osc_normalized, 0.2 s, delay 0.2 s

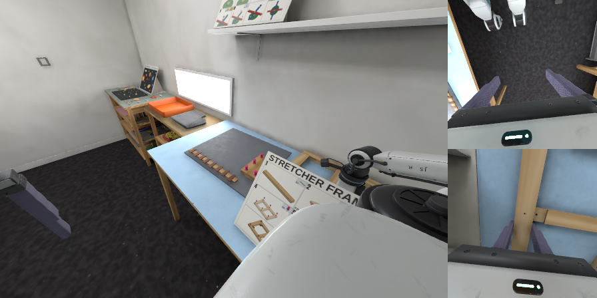R 84 -603 820, 0 0 -100, -4 -100 0, 45. L 426 113 1087, 0 0 -100, 0 100 0, 128. Base. Head -45 35. Camera 133 -62 1352, 58 -58 -57, -71 -71 0

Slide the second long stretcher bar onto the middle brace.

[-0.005, -0.004, 0.000, 0.000, 0.000, 0.000, 0.46, 0.000, 0.000, 0.000, 0.000, 0.000, 0.000, -1.00, 0.000, 0.000, 0.000, 0.000, 0.000]
